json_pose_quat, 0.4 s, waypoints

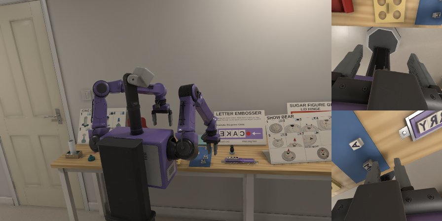R 484 -270 78, 0 -1 -100, -15 -99 1, 31. L 385 7 296, 0 0 -100, 0 -100 0, 94. Base. Camera -1015 -634 837, 88 38 -29, 37 -92 -9
{"right": {"position": [0.484, -0.270, 0.078], "rotation": [0.003, 0.997, -0.078, 0.000], "gripper": 0.031}, "left": {"position": [0.385, 0.007, 0.296], "rotation": [0.000, -1.000, 0.000, 0.000], "gripper": 0.094}, "base": [0.000, 0.000, 0.000]}

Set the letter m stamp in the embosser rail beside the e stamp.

{"right": {"position": [0.465, -0.212, 0.046], "rotation": [0.000, 0.989, 0.150, -0.002]}}
